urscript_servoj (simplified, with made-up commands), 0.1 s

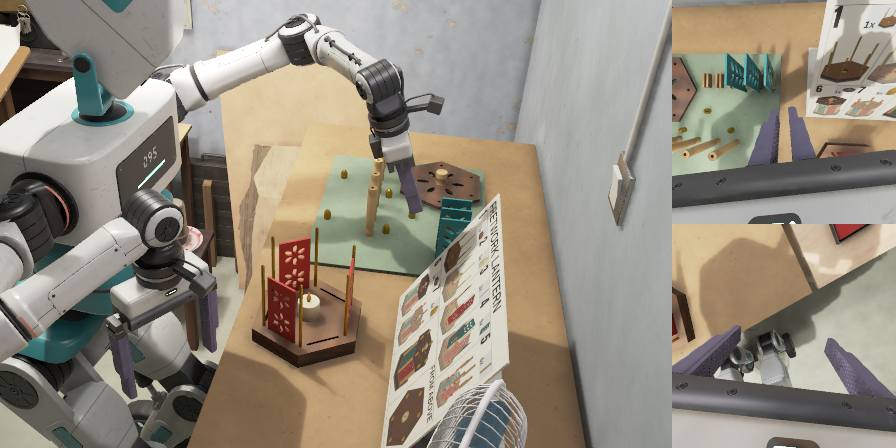R joints 99 74 -74 129 -72 107 -91, 318 -299 148, 0 0 -100, -50 -87 0, 128. L joints 116 27 -101 80 93 -90 68, 588 175 199, 31 13 -94, 30 -95 -4, 15. Torso joints 265. Base. Camera 735 -1008 948, -20 80 -56, 96 27 4
right: servoj([1.7358, 1.2835, -1.2976, 2.2546, -1.2533, 1.8675, -1.5940])
right: rq_move(0)
left: servoj([2.0178, 0.4657, -1.7647, 1.3891, 1.6291, -1.5675, 1.1817])
left: rq_move(226)
set_torso([0.265])
set_base([0.000, 0.000, 0.0000])

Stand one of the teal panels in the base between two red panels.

left: servoj([1.9635, 0.4532, -1.7546, 1.2040, 1.5953, -1.5216, 0.9349])
set_base([0.000, 0.000, -0.0002])
